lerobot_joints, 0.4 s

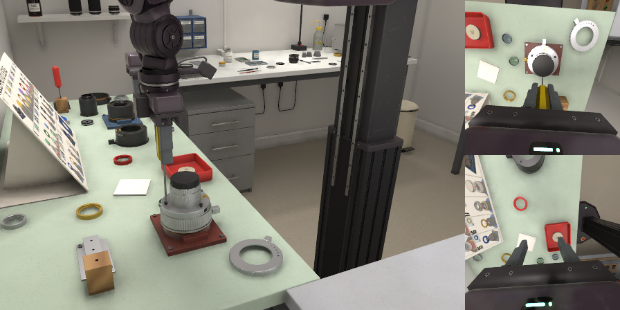R joints 88 49 -115 114 -66 -12 64, 386 -199 181, 1 0 -100, -100 1 -1, 62. L joints 78 30 -100 95 -74 -12 153, 442 101 173, 0 0 -100, 3 100 0, 20. Torso joints 917. Base. Camera 611 774 471, -38 -84 -40, -91 41 1
{"right_j1.pos": 87.9, "right_j2.pos": 49.1, "right_j3.pos": -114.8, "right_j4.pos": 114.5, "right_j5.pos": -66.1, "right_j6.pos": -12.4, "right_j7.pos": 63.6, "right_grip.pos": 57, "left_j1.pos": 77.5, "left_j2.pos": 29.7, "left_j3.pos": -100.5, "left_j4.pos": 95.4, "left_j5.pos": -74.3, "left_j6.pos": -12.4, "left_j7.pos": 153.2, "left_grip.pos": 18, "t1.pos": 917.3, "forward.pos": 0.0, "left.pos": 0.0, "turn_left.pos": 0.0}

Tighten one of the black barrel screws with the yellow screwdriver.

{"right_j1.pos": 87.9, "right_j2.pos": 49.1, "right_j3.pos": -114.8, "right_j4.pos": 114.4, "right_j5.pos": -66.1, "right_j6.pos": -12.3, "right_j7.pos": 63.5, "right_grip.pos": 57, "left_j1.pos": 82.1, "left_j2.pos": 28.6, "left_j3.pos": -107.3, "left_j4.pos": 95.6, "left_j5.pos": -69.6, "left_j6.pos": -8.9, "left_j7.pos": 111.1, "left_grip.pos": 0, "t1.pos": 917.1, "forward.pos": -0.2, "left.pos": -0.1, "turn_left.pos": 0.0}
